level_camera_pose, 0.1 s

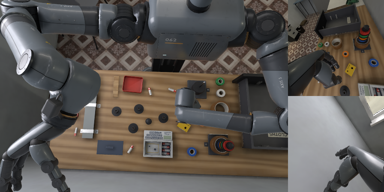R -209 382 -96, 13 22 -97, -99 10 -11, 96, tips 17 -13 122, 29 106 124, 6 107 125, -18 107 121. L 210 924 122, -23 91 -33, -83 -36 -42, 24, tips 16 -27 124, 25 -67 125, 6 -67 124, -13 -40 67. Base. Camera 1129, 0 97 22, 100 0 0
R448596226513522403401510489096t500500500i500500500m500500500r500500500 L552731280477591467417464458024t500500500i500500500m500500500r500500500 B500500500

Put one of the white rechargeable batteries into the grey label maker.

R448595228513522403401510489096 L552731282477591466417463458024i500500499
